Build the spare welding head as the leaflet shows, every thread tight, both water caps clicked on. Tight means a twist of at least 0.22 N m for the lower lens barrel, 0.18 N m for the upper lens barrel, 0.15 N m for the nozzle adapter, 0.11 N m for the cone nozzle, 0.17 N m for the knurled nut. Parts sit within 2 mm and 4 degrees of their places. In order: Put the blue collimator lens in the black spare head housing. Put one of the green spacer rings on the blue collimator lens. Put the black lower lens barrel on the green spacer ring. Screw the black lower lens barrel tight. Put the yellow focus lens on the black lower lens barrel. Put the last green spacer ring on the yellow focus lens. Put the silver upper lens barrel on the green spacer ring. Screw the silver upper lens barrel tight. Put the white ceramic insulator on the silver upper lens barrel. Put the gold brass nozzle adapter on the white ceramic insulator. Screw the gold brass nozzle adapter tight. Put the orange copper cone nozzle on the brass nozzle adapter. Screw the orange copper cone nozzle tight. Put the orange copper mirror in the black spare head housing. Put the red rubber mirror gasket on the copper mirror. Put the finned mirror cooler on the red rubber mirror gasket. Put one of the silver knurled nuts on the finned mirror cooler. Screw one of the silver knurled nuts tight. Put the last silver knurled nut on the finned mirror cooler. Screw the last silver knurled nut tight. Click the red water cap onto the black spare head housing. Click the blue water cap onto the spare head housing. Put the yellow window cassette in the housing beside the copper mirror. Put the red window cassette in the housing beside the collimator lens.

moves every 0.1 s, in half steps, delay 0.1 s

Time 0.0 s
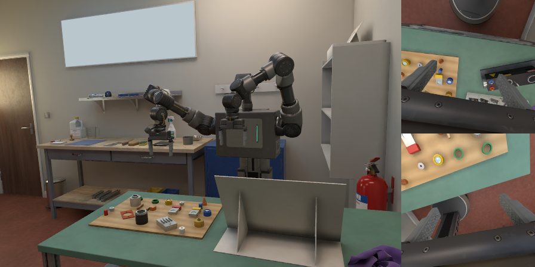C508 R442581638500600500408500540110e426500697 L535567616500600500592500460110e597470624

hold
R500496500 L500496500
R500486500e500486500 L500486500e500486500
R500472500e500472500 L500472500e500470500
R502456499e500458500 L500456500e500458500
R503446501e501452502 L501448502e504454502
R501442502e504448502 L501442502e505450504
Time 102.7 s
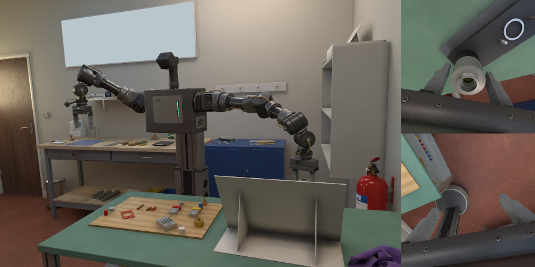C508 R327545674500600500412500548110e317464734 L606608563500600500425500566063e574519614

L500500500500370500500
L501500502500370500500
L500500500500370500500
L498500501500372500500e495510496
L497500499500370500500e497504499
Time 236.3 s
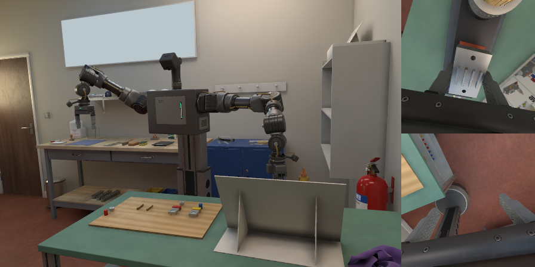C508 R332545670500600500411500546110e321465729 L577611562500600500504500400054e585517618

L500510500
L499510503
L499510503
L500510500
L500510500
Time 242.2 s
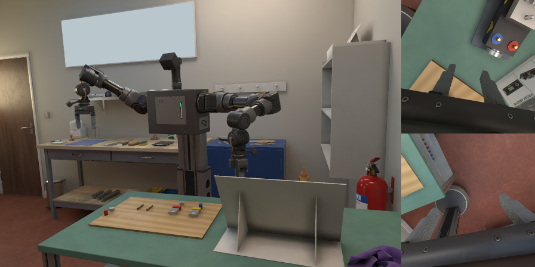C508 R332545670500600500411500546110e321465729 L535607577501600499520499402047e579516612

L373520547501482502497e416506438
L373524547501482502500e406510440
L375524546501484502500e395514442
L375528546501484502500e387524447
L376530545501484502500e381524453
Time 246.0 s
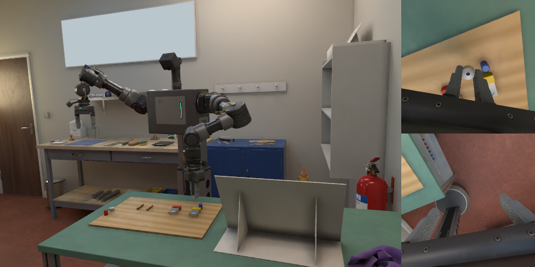C508 R332545670500600500411500546110e321465730 L489623594500600499566500424021e543527592

L620460460502456499500e608464549
L620462460500452500500e600472554
L621464462499452498500e597478561
L624464460499450498500e584482560
L624466460500450500500e576484558
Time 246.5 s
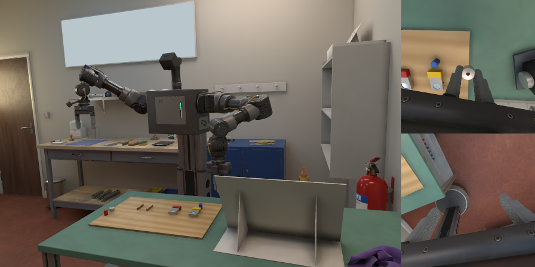C508 R332545670500600500411500546110e321465730 L518613584500600500589500454021e570519604

L623466458500450500500
L622468461500452500500
L624470460499454498500
L624474460499456498500
L626478459499456498500
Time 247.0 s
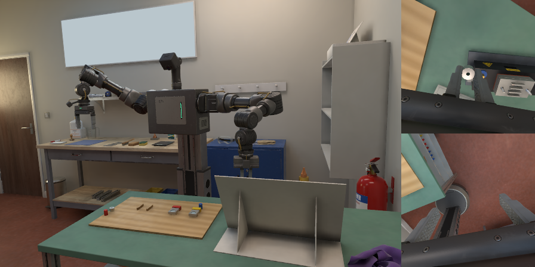C508 R332545670500600500411500546110e321465730 L548605575499600500600501494021e585517618

L624482460499460498500
L620490460499464498500
L606504464501470497500
L587516469501476497500
L553526479499486498500
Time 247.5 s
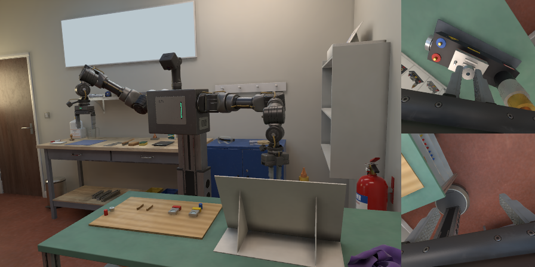C508 R332545670500600500411500546110e321465730 L578602565499600500596501527021e589517622

L528528489499492498500
L509520496499496498500
hold
hold
hold
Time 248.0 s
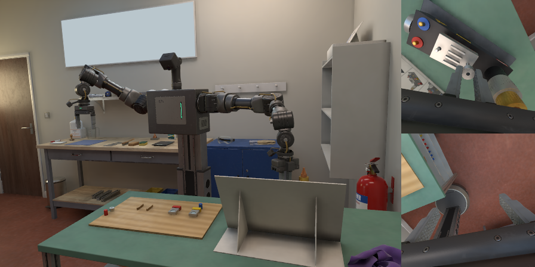C508 R332545670500600500411500546110e321465730 L586607562500600500594500534021e587519620

hold
hold
L499504498
L497510499
L498510501
hold
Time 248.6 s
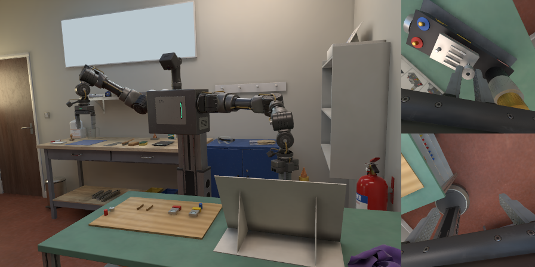C508 R332545670500600500411500546110e321465729 L585608562500600500594500534021e587519619

L500504500
L500504500
L500506500
L500508500
L500512500
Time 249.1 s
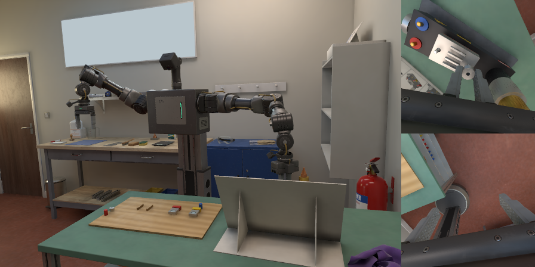C508 R332545670500600500411500546110e321465729 L585610562500600500594500534021e586519619

L501512502
L501512502
L500510500
hold
hold
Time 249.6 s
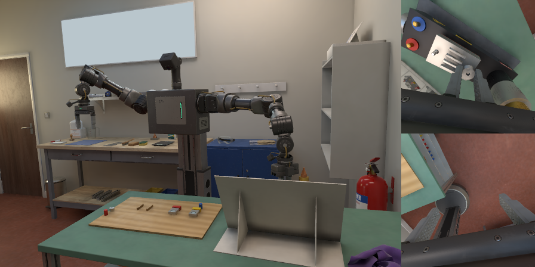C508 R332545670500600500411500546110e321465730 L585612562500600500594500534021e586520619

L500502500500546500500e499492498
L500502500500592500500
L501502502500622500500
L501502502500624500500
L501502502500626500500
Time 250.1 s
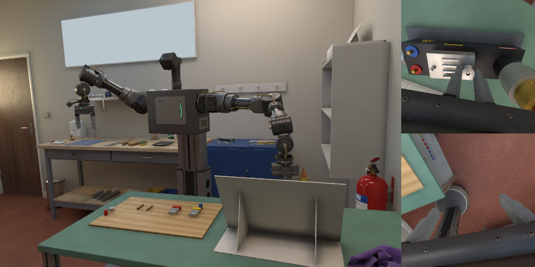C508 R332545670500600500411500546110e321465729 L585612562500600500597500476021e586519618

L501502502500626500500
L501502502500626500500
L501502502500626500500e499488498
L501502502500624500500
L501502502500624500500
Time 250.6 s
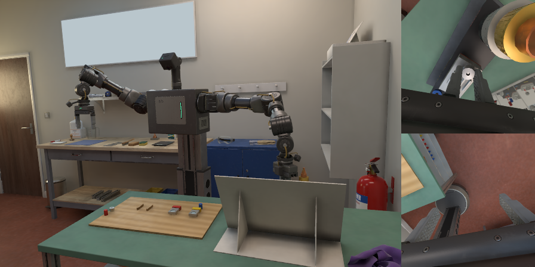C508 R332545670500600500411500546110e321465729 L585613562500600500527500404021e586518618

L501502502499622498500
L501502502499624498500
L501502502500624500500
L501502502500624500500
L501502502500626500500
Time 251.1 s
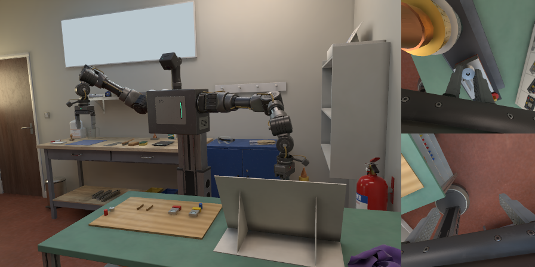C508 R332545670500600500411500546110e321465729 L585613562500600500431500428021e585517618

L501502502500624500500
L501502502500624500500
L501502502500622500500e501510502
L501502502499624498500
L501502502500624500500
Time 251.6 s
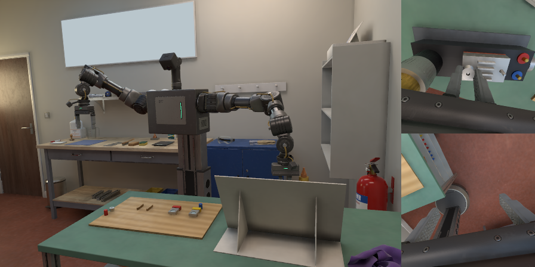C508 R332545670500600500411500546110e321465730 L585613562500600500403500523021e585517618

L501502502500626500500
L501502502500624500500
L500502500500626500500
L501502502499618498500
L501502502499582498500
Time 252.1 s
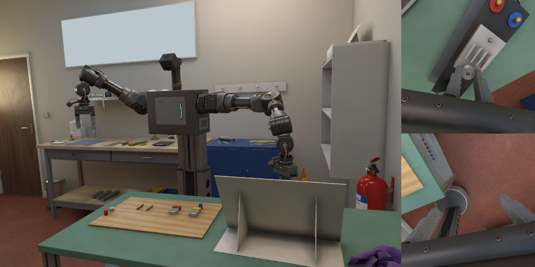C508 R332545670500600500411500546110e322465730 L585613562500600500472500596021e585517618

L501502502500544500512
hold
hold
hold
L499500498500492500500
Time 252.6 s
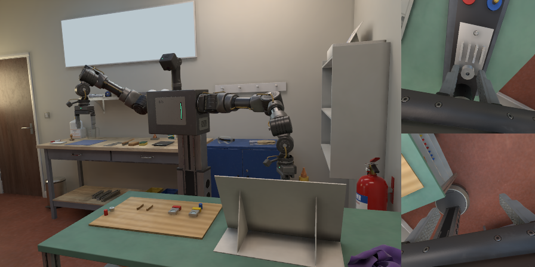C508 R332545670500600500411500546110e322465730 L585613562500600500500500600033e585517618

L499498498500452500500
L500498500500406500500
L501500502500378500500
L500500500500370500500
L500500500500372500500
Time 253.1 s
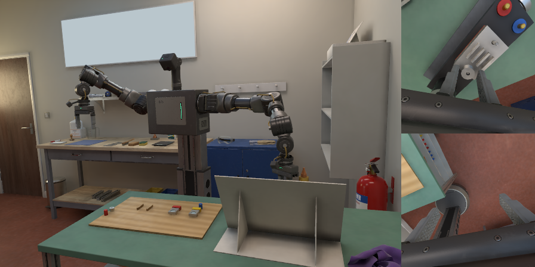C508 R332545670500600500411500546110e322465730 L585613562500600500442500581033e586518618

L500500500500370500500
L500500500500370500500
L500498500500370500500
L500498500500370500500e498496501
L500500500500370500500
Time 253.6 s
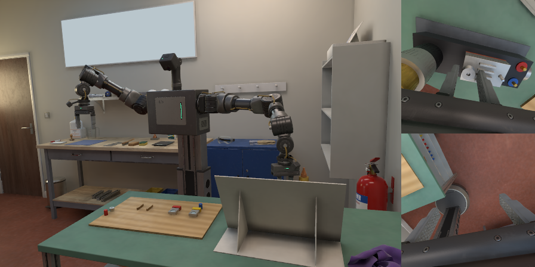C508 R332545670500600500411500546110e322465730 L585613562500600500401500485033e586520619

L498500501500370500500
L500502500500370500500
L500498500500370500500
L500500500500370500500
L500500500500370500500
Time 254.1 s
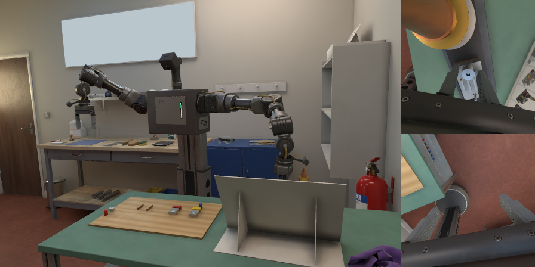C508 R332545670500600500411500546110e321465729 L585613562500600500467500406033e586520619

L500500500500370500500
L500498500500372500500
L498500501500370500500
L501500502500370500500
L501500502500370500500e501498504
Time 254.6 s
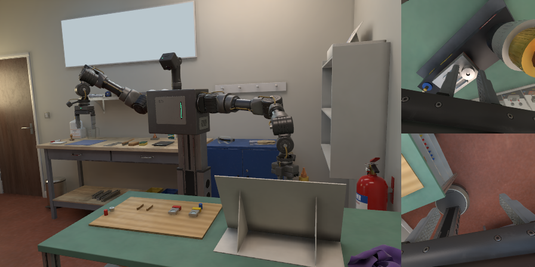C508 R332545670500600500411500546110e321465729 L585613562500600500569500427033e586522619

L500498500498368501500
L497500499498370501500
L500500500500370500500
L501500502501370502500
L500500500501370502500
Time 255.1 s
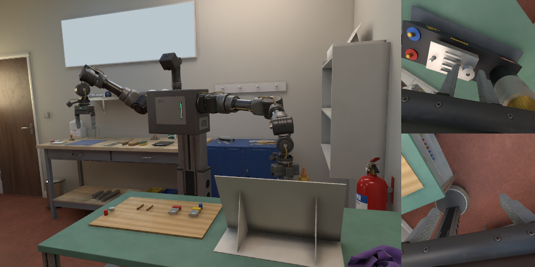C508 R332545670500600500411500546110e321465730 L585613562500600500596500528033e586522619

L500500500500376500466
L500500500500412500500
L500498500500450500500
hold
L500498500500494500500
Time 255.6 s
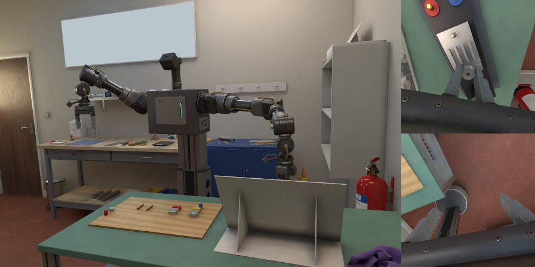C508 R332545670500600500411500546110e321465730 L585613562500600500551500586023e586523619

hold
hold
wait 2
L501498502500548500500
L501500502500598500500e500490500
L501498502500626500500
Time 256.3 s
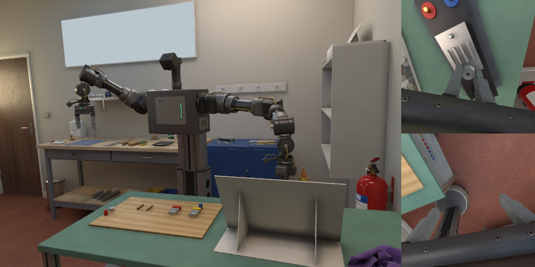C508 R332545670500600500411500546110e321465730 L585613562500600500565500576022e586523619

L501498502500630500500
L501498502499630498500
L501498502499628498500
L501500502500630500500
L501500502500630500500
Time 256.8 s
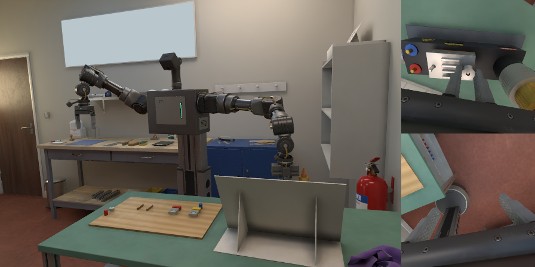C508 R332545670500600500411500546110e321465730 L585613562500600499598500478022e586522619

L501500502500632500500
L501498502500630500500
L501500502499630498500e502490499
L501500502499628498500
L501500502499628498500
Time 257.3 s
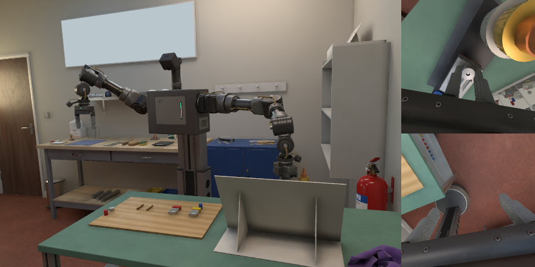C508 R332545670500600500411500546110e321465730 L585613562499600499525500403022e586521619

L501500502501628497500
L501500502500630500500
L501500502500628500500
L501500502500630500500
L501498502499630498500
